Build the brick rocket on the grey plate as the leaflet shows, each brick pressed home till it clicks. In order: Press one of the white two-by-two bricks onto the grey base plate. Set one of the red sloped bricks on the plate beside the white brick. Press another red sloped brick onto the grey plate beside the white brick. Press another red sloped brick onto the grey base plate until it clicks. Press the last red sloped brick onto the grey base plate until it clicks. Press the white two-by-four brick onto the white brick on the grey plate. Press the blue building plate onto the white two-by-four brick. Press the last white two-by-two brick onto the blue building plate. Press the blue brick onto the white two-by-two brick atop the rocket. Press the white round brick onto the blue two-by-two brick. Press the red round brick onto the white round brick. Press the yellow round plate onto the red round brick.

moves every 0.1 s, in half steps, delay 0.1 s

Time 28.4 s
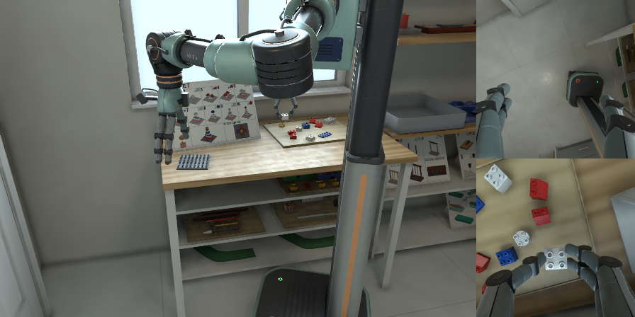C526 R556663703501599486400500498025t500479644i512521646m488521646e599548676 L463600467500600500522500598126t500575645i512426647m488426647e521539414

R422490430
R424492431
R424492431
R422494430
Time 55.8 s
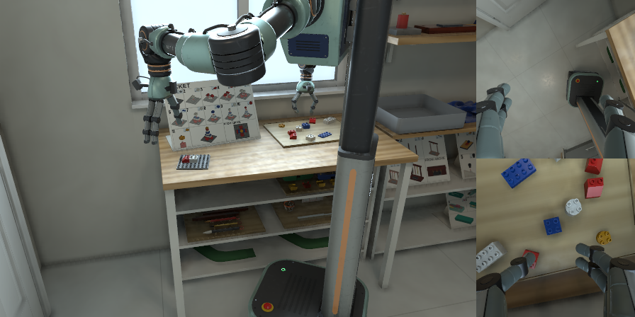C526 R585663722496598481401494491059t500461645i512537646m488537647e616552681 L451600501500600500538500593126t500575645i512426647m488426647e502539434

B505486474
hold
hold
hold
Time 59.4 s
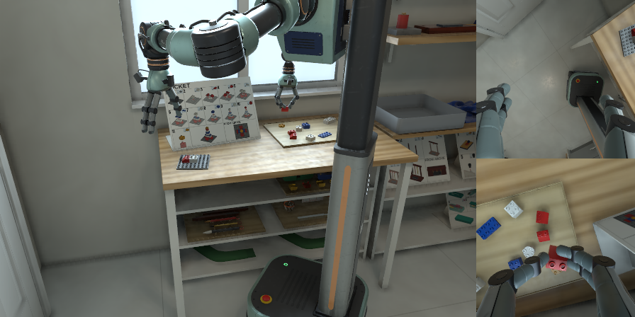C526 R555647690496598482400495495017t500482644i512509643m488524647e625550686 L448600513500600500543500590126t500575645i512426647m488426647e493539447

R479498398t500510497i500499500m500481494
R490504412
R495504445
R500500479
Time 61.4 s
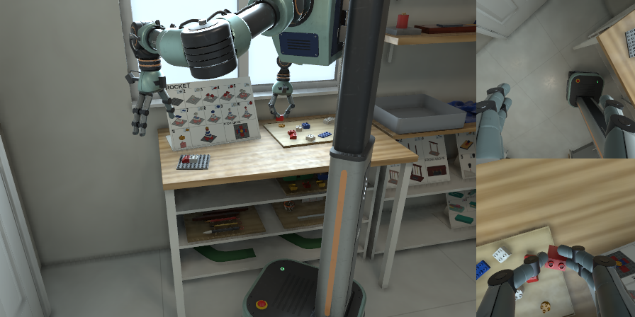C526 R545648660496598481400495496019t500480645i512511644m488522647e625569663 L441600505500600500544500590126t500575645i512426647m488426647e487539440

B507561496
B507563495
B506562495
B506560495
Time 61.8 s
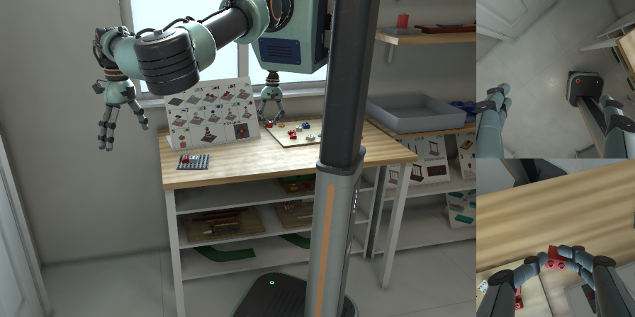C526 R532648636496598482400495497019t500480645i512511644m488522647e612569641 L426600483500600500545500589126t500575645i512426647m488426647e472539419

B506555496
B505548497
B504537497
B503527498
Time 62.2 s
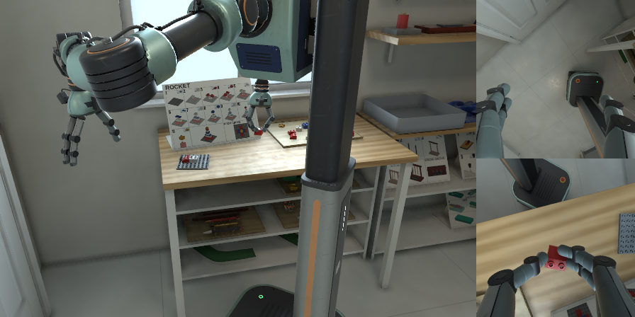C526 R520647616496598482400495498019t500480645i512511644m488522647e600569619 L412601464501600500546499589126t500575645i512426647m488426647e457539400

B502516499
R507502506
hold
hold
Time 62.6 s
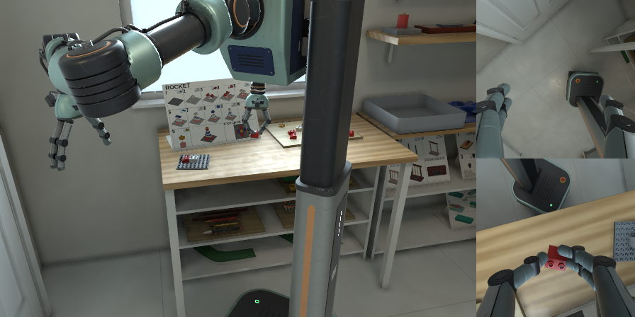C526 R517648612495598482400495499019t500480645i512511644m488522647e596568613 L409600460500600500547500588126t500575645i512426647m488426647e452539393

hold
hold
hold
hold
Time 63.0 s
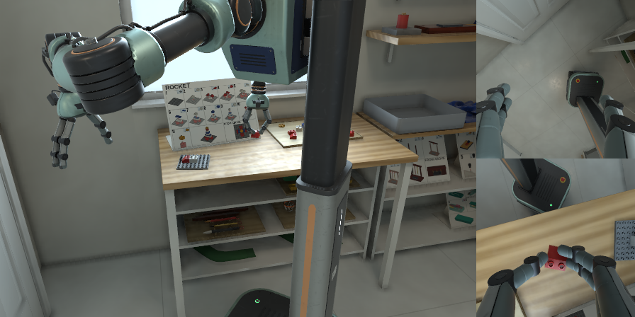C526 R518648613495598482400495499019t500480645i512511644m488522647e596569613 L409600461500600500547500588126t500575645i512426647m488426647e452539394

hold
hold
R483492502505492503500
R463488501510482509500
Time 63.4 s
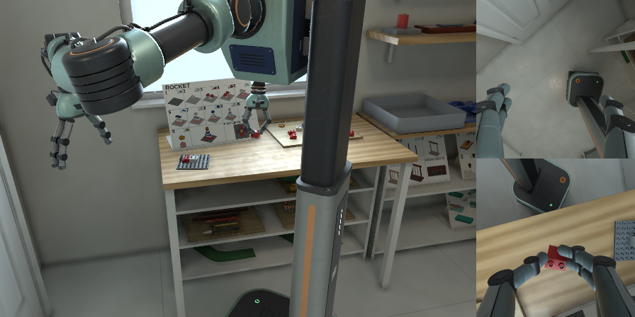C526 R517648613495598482400495498019t500480645i512511644m488522647e596569613 L409600461500600500547500588126t500575645i512426647m488426647e452539394

R459490498514474512500
R464496497518472513500
R467500498519472513500
R469500501519472513500
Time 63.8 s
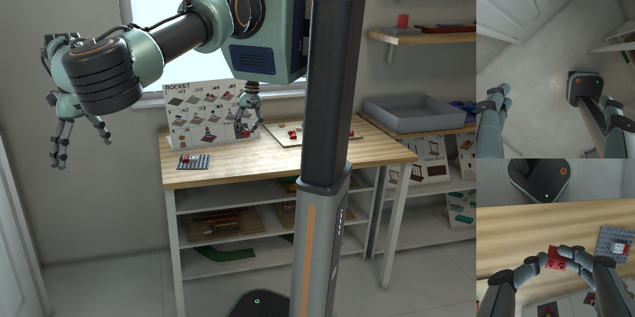C526 R508646613489599492403488478019t500480645i512511644m488522647e593578605 L409600460500600500547500588126t500575645i512426647m488426647e452539394

R471502501522472512500
R469502501522472512500
R467504500520470509500
R465504500519470505500
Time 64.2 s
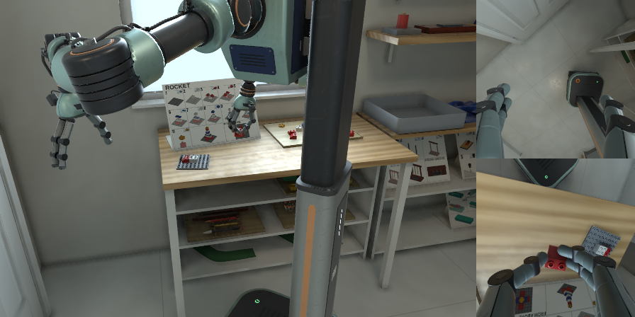C526 R501647613481598504412485455019t500480645i512511644m488522647e590587594 L409600460500600500547500588126t500575645i512426647m488426647e452539394

R463506499518468500500
R461506501515466498500
R460506503512466495500
R460508503512466493500
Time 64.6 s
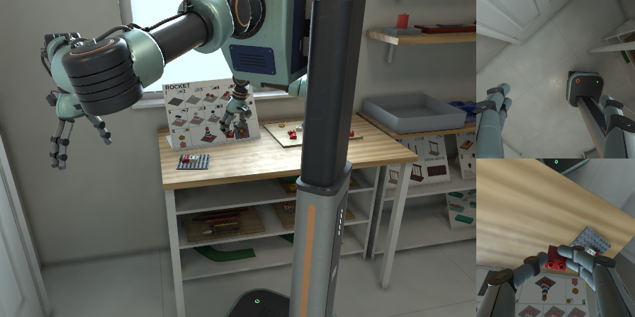C526 R492649614479597511426491433019t500480645i512511644m488522647e581595582 L409600460500600500547500588126t500575645i512426647m488426647e452539394

R461510501511466490500
R463510501509466490500
R465510502505468487500
R465510502502468484500
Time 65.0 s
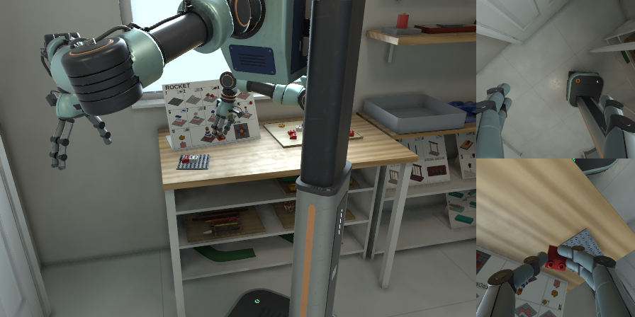C526 R483651614484598512445502416019t500480645i512511644m488522647e566601575 L409600460500600500547500588126t500575645i512426647m488426647e452539394

R464510504498468483500
R466510504494468482500
R468512503492468482500
R468514503492470482500
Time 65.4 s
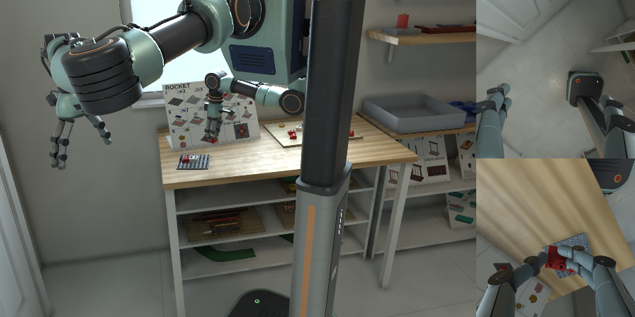C526 R475654614495600507468505406019t500480645i512511644m488522647e551603574 L409600460500600500547500588126t500575645i512426647m488426647e452539394

R468514503492470484500
R470514503492468484500
R470518503493468486500
R472522504493468488500
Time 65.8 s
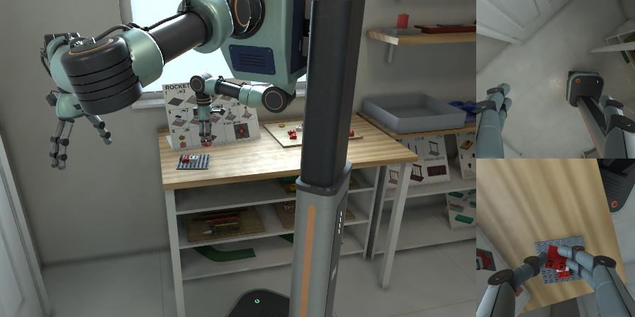C526 R469657615506600502489502401019t500480645i512511644m488522647e536602576 L409600460500600500547500588126t500575645i512426647m488426647e452539394

R475526502494466490500
R477530501496464493500
R485532501497466495500
R492532500499472498500
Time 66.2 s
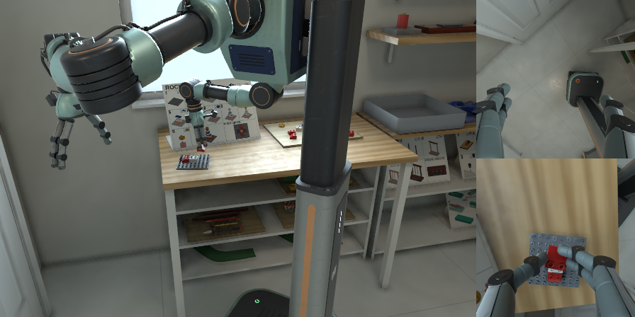C526 R463663615514599500514498401019t500480645i512511644m488522647e525599578 L409600461500600500547500588126t500575645i512426647m488426647e452539394

R498520501500484500500
Rt500508498m500485495
R504498501
hold
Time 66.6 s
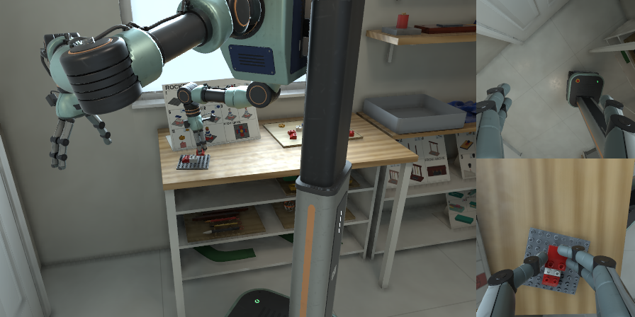C526 R462668615515599501528497404019t500480645i512511644m488522647e523598578 L409600461500600500547500588126t500575645i512426647m488426647e452539394

hold
Rm500487496
R501498502
Rt500507498i500501501m500488496
R501498502
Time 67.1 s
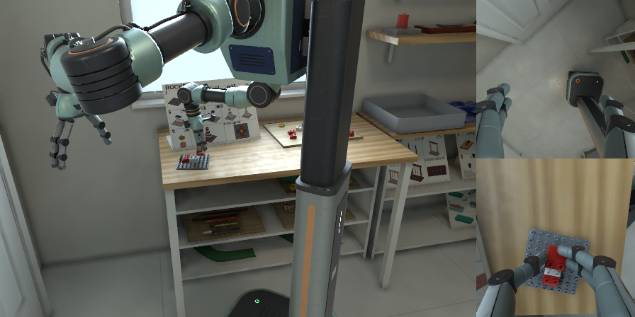C526 R462668615515599501528497404020t500480646i512511644m488522647e523598578 L409600460500600500547500588126t500575645i512426647m488426647e452539394

Ri500501501
Ri500501500
Rt500506498i500501500m500489497
R504502499499500498500
R507510496498498491500i500501500
R505518495498498491500t500507498m500488496
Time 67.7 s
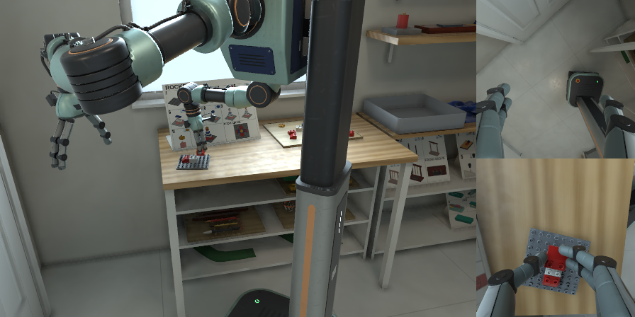C526 R462668615515599501527497404021t500479646i512513645m488522647e523598578 L409600461500600500547500588126t500575645i512426647m488426647e452539394

R503526497
R502524500t500508497i500499500
R500516500m500487496
R500510500t500509497
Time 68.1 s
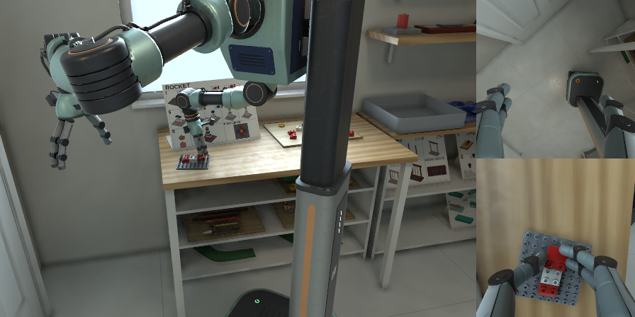C526 R462673614520598500528494404021t500479646i512513645m488522647e520597579 L409600461500600500547500588126t500575645i512426647m488426647e452539394

R502506500
R502504500
hold
hold
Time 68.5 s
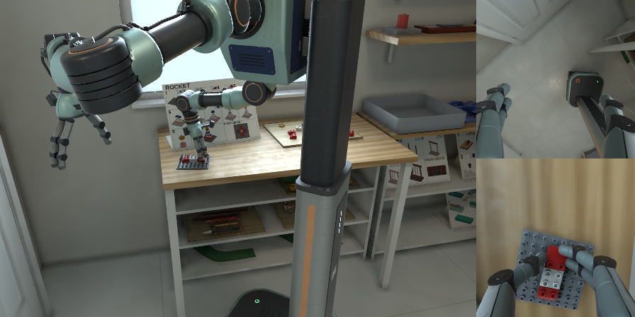C526 R462675614520598500528494404020t500480646i512512645m488522647e519597579 L409600461500600500547500588126t500575645i512426647m488426647e452539394

R502504500
R504508501500498500500
R504512501
R504516501
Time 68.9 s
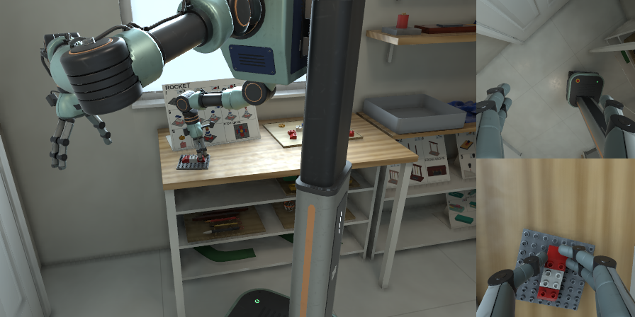C526 R462675614520598500528494404020t500480645i512512645m488522647e519597580 L409600460500600500547500588126t500575645i512426647m488426647e452539394

R506518501i500499500m500486496
R506520499
Rt500509497i500498499
Rt500511496i500498499m500486497
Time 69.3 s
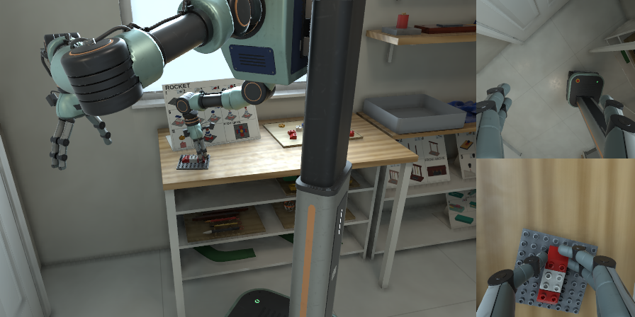C526 R462677615519598501529495404019t500481645i512512645m488523646e518596580 L409600460500600500547500588126t500575645i512426647m488426647e452539394

Rt500512496i500498499
Ri500498499m500485497
Rt500509497m500489498
R504506499t500503499i500501500m500496499
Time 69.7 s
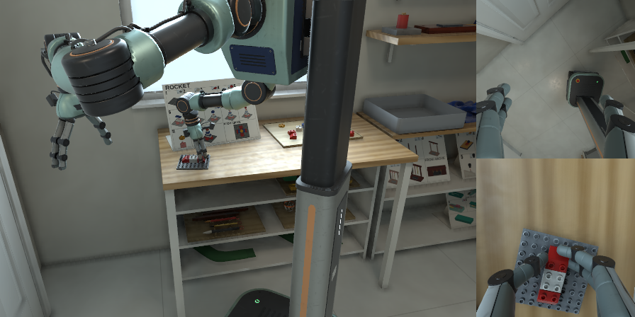C526 R462677615519598500529495404018t500481644i512509643m488523646e518596580 L409600460500600500547500588126t500575645i512426647m488426647e452539394

R502498500t500499500m500501500
R502496500t500498500i500504501m500502500
Rt500497500i500505501m500502500
R504494499t500496500i500505501m500503500
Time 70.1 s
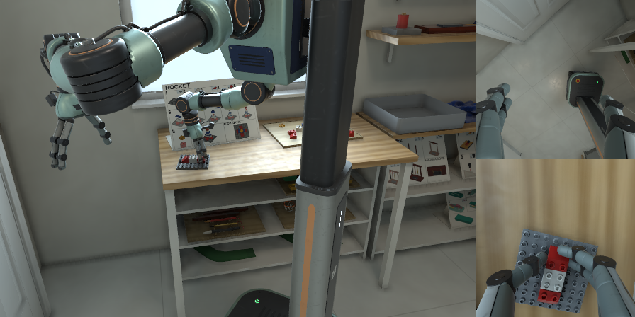C526 R462677615520598500529494404022t500479645i512512644m488525647e518596580 L409600461500600500547500589126t500575645i512426647m488426647e452539394

R504492499t500489501i500515502m500509500
R502494500t500491501i500515502m500506500
Ri500513502m500502500
Rt500497500
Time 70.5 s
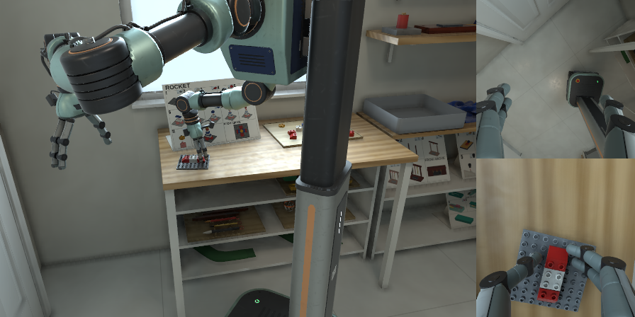C526 R462676615520598500529494404042t500470645i512526646m488532647e519596580 L409600460500600500547500588126t500575645i512426647m488426647e452539394

Ri500504500m500499500
R502494500t500496500i500505500m500503500
R504476501t500493500i500508500m500507500
R505458505500502500500m500506500
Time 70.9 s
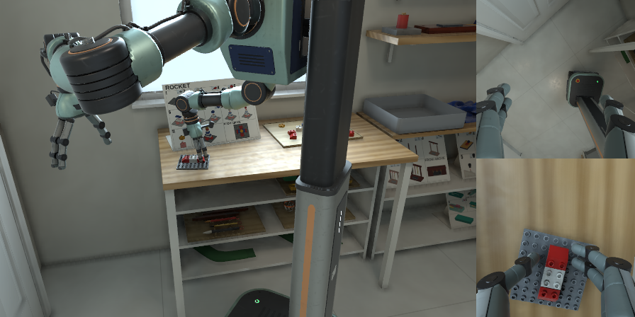C526 R462675615520598500529494404047t500467645i512531647m488532647e519596580 L409600461500600500547500588126t500575645i512426647m488426647e452539394

R510444525500512502500
R519438548499524504500
R536452562502530500500
R551466568502536499500
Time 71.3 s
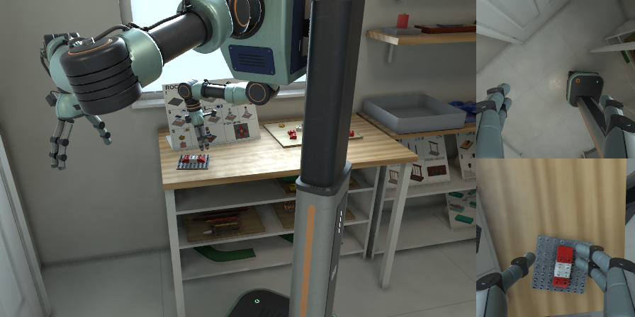C526 R464663622518598498517495402059t500462645i512537647m488537647e522597583 L409600460500600500547500588126t500575645i512426647m488426647e452539394

R563480563503536497500
R569488562506536493500
R574496557506536491500
R577498556506536491500
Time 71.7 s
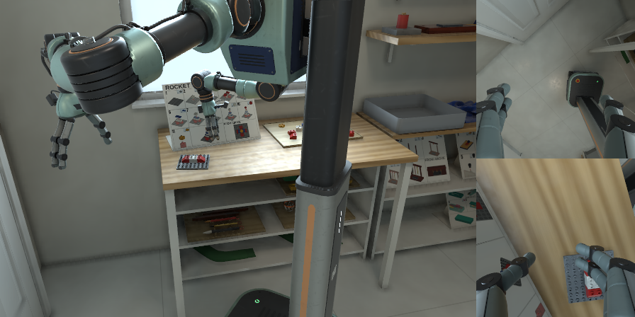C526 R478659636521598497490499401059t500461645i512538647m488537647e532597594 L409600461500600500547500588126t500575645i512426647m488426647e452539394

R577500554506534491500
R580502553506534491500
R581502549508534492500
R581502547510534492500
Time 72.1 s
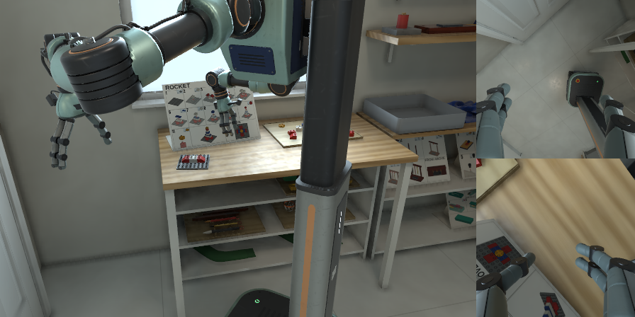C526 R495659647526596495464505407059t500461645i512538647m488537647e542594603 L409600461500600500547500588126t500575645i512426647m488426647e452539394

R581502547510536492500
R581502547510536492500
R580502544510534492500
R578500544510532492500
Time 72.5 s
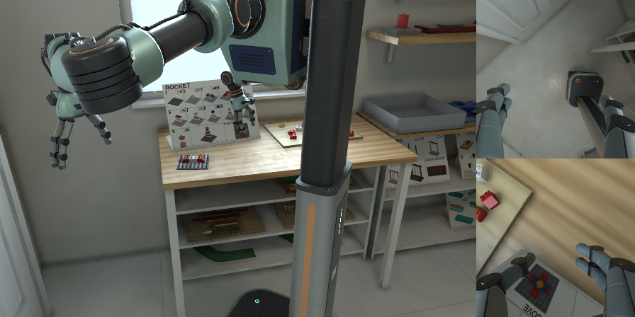C526 R512660658531595495441515421059t500461645i512538647m488537647e554590610 L409600461500600500547500588126t500575645i512426647m488426647e452539394

R576500543512534495500
R576498543514534495500
R572498540513534497500
R571498540515534499500
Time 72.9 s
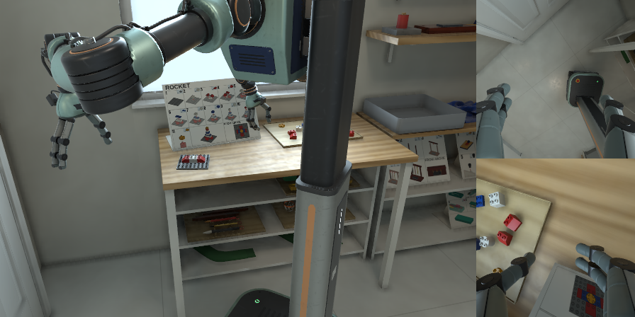C526 R529660668534594495424524440059t500461645i512538647m488537647e563584616 L409600461500600500547500588126t500575645i512426647m488426647e452539394

R566498541514532501500
R562500540514532503500
R558500541515532506500
R554502542517532506500
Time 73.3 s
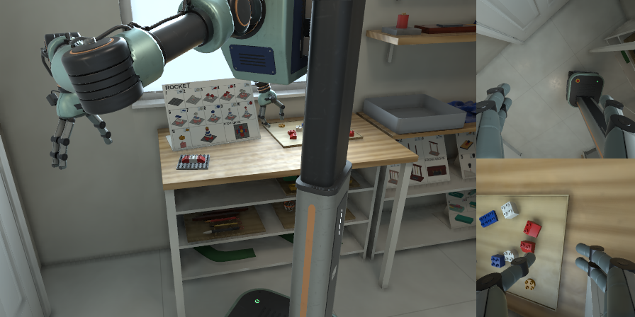C526 R541660676532595496412528461059t500461645i512538647m488537647e571578621 L409600461500600500547500588126t500575645i512426647m488426647e452539394

R546502540518532511500
R538504540517530514500
R530506538517528516500
R523510539518526521500
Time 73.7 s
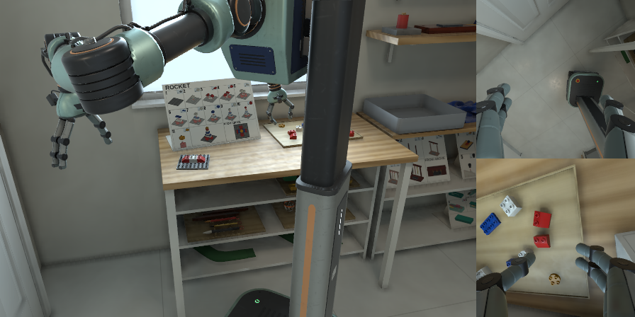C526 R551661685524597502404524486059t500461645i512538647m488537647e577572624 L409600461500600500547500588126t500575645i512426647m488426647e452539394

R514512536517522523500
R506514534519522525500
R497516530519518525500
R494516525517514525500
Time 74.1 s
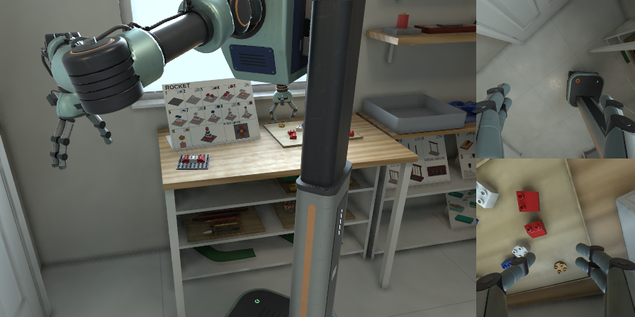C526 R553664694509599511401508507059t500461645i512538647m488537647e580569624 L409600461500600500547500588126t500575645i512426647m488426647e452539394

R494508515510510517500
R499502504
R500498500502500500500
hold
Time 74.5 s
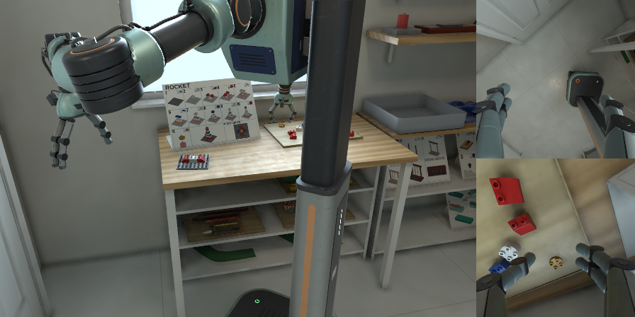C526 R552667698498598519401495515059t500461645i512538647m488537647e580569624 L409600461500600500547500588126t500575645i512426647m488426647e452539394

hold
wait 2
R501498496
R499500496
hold
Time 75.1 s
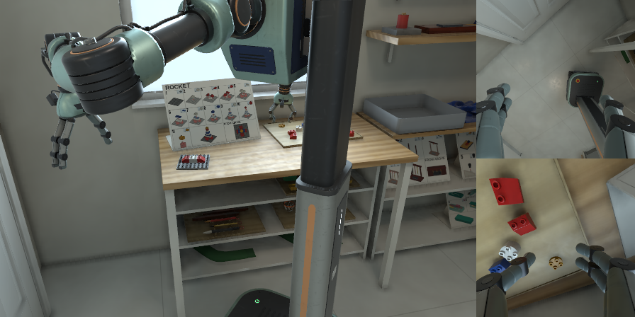C526 R552667698498598519401495514059t500461645i512538647m488537647e581569624 L409600461500600500547500588126t500575645i512426647m488426647e452539394

hold
hold
R526484480500496500500
R549474460501492502500
R556488450500492502500
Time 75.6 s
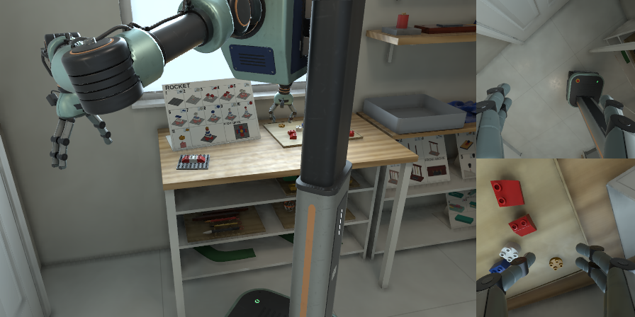C526 R554666696498598519401496513059t500461645i512538647m488537647e584567624 L409600461500600500547500588126t500575645i512426647m488426647e452539394

R551510451500492502500
R532514469
hold
hold
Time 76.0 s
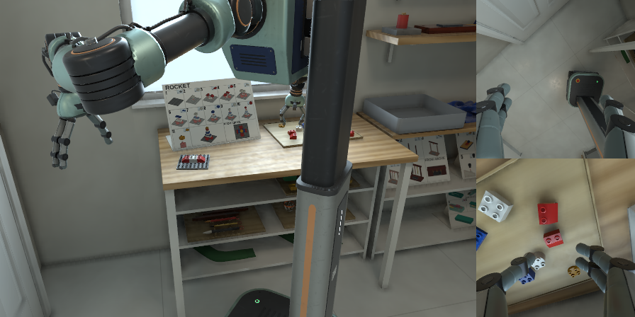C526 R564666687496598519400494508059t500461645i512538647m488537647e594556623 L410600460500600500547500588126t500575645i512426647m488426647e452539394

hold
R502518500498498500500t500503500i500497500m500497500
R504538499499498498500t500511500i500489500m500489500
R500542498t500512500i500488500m500488500
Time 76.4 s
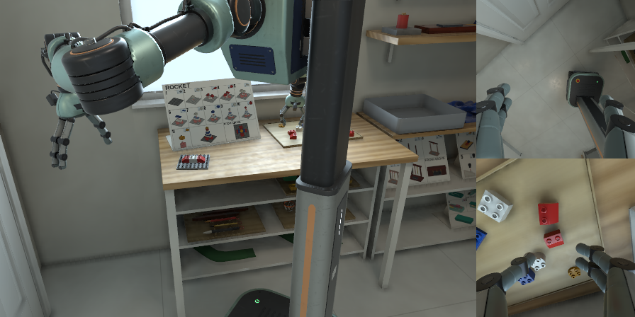C526 R564668687496598519400495507058t500462645i512537647m488537647e594559622 L409600461500600500547500588126t500575645i512426647m488426647e452539394

R500534498t500512500i500488500m500488500
R500518498t500508500i500492500m500492500
Rt500506499i500495499m500495499
Rt500503500i500497500m500497500
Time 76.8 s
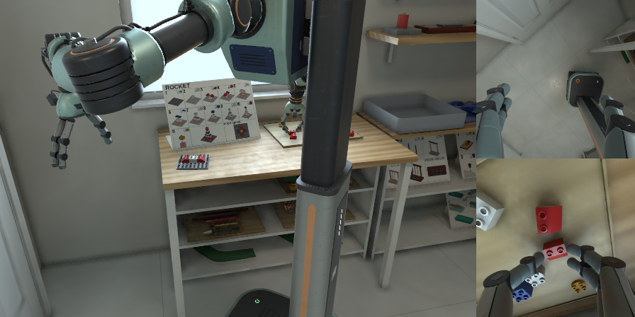C526 R564675687497598518400495507031t500476646i512524647m488523647e589568619 L409600461500600500547500588126t500575645i512426647m488426647e452539394

Rt500505499i500496499m500496499
Rt500512496i500490497m500491497
Rt500519492i500484494m500486495
R500494500t500519492i500482494m500487496
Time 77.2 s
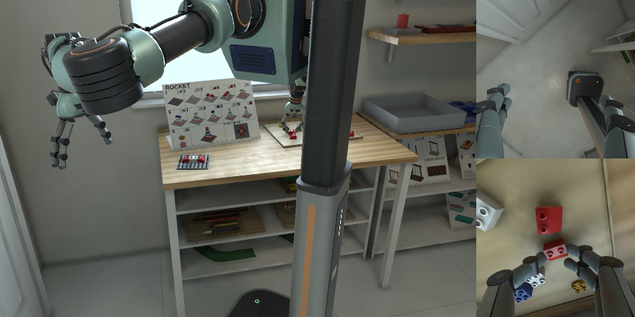C526 R564675687497598518400495507023t500480645i512523647m488518646e589568619 L409600461500600500547500588126t500575645i512426647m488426647e452539394

R495474497i500479493m500491497
R486452490501502502500t500515494i500477492
R461442474507502504500t500513495i500479494m500499500
R436448458513502507500t500511496i500481494m500501501
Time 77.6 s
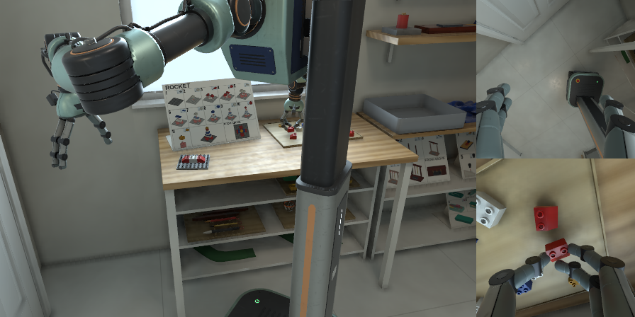C526 R562670687497598519400495508014t500484644i512525647m488505641e593562621 L409600461500600500547500588126t500575645i512426647m488426647e452539394

R426462451518502511500t500510497i500482495m500503502
R424474448521502515500t500508497i500483495m500504501
R426480451524502518500t500507498i500484496m500504502
R431486454526502519500t500506498i500485496m500504501
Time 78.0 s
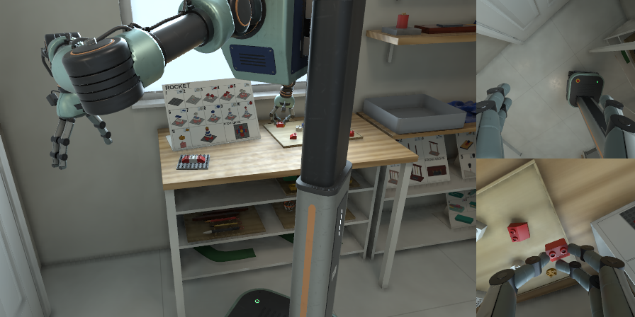C526 R547662677490594532401487507016t500483644i512525647m488507643e597549625 L409600461500600500547500588126t500575645i512426647m488426647e452539394

R429488452526502519500t500506498
R420490449528502519500t500506498i500487496m500502501
R412490448525502516500t500506498i500485495
R409492445516502510500
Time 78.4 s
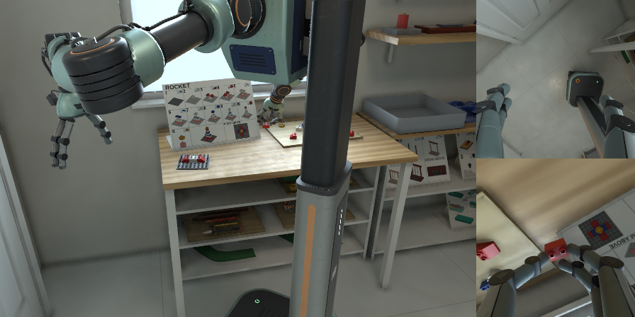C526 R530659667478584550404472505019t500482645i512524647m488511644e601561614 L409600461500600500547500588126t500575645i512426647m488426647e452539394

R407494444509502506500i500486496
R406496446503502505500
R406498446500504502500
R406500446496504501500
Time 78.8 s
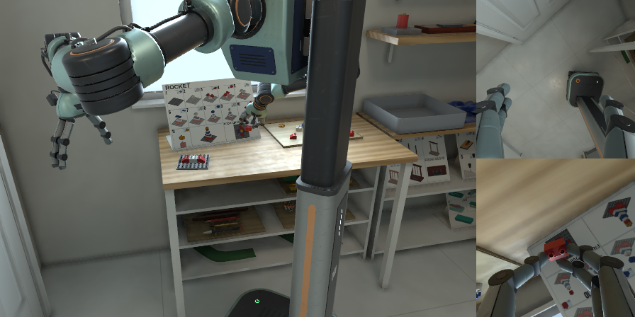C526 R510658655474578557406466504019t500481645i512523647m488512645e594583595 L409600460500600500547500588126t500575645i512426647m488426647e452539394

R410502447490504498500
R408504447482506491500
R410506449474506488500
R413506452468506486500
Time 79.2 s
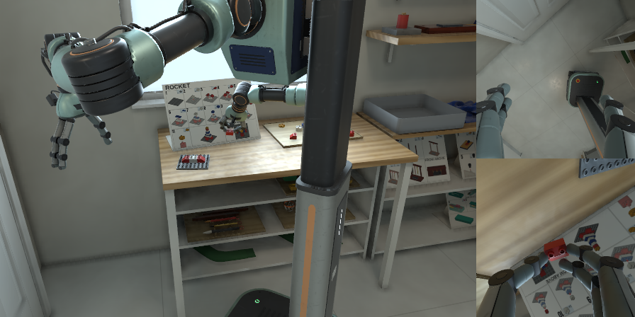C526 R489658643479583552405470510019t500481645i512523647m488512645e573599579 L409600460500600500547500588126t500575645i512426647m488426647e452539394

R416508455467506484500
R416510455467506484500
R417514453471506485500
R417518453476506488500
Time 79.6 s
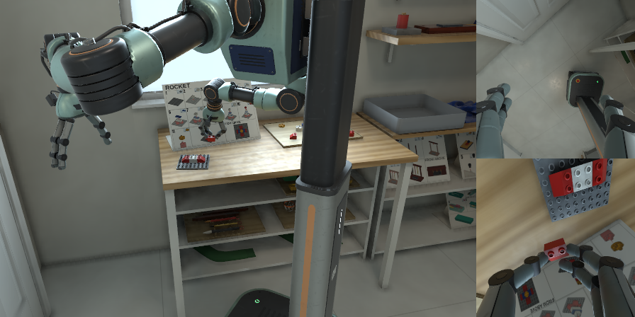C526 R470661632492595531403485520019t500481645i512523647m488512645e545603577 L409600460500600500547500588126t500575645i512426647m488426647e452539394

R429522460483506492500
R453528472
R479526487498502500500
R495512497
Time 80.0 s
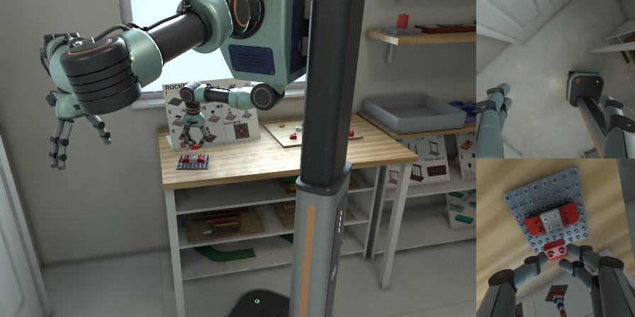C526 R455666623500598519403495525019t500481645i512523647m488512645e526600576 L409600460500600500547500588126t500575645i512426647m488426647e452539394

hold
hold
hold
hold
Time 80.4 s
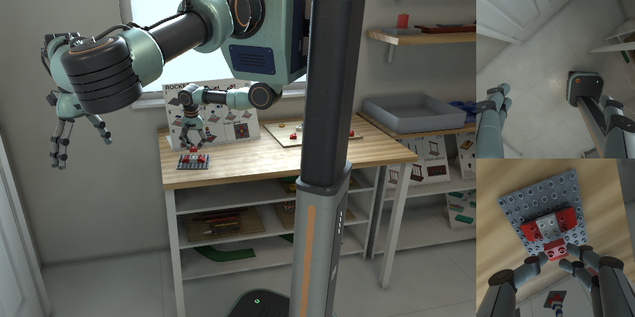C526 R454668622500598519404495526019t500481645i512523647m488512645e524599576 L409600461500600500547500588126t500575645i512426647m488426647e452539394

hold
R505498503
hold
hold
